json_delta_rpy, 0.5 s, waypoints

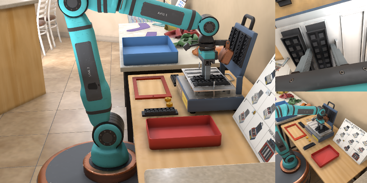R 466 160 124, 0 0 -100, -41 91 0, 49. Camera 764 -1367 639, -35 87 -35, 93 36 -3

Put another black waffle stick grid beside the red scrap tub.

{"arm": {"position": {"x": -0.3, "y": 0.1, "z": 7.0}, "grip": 0.29}}
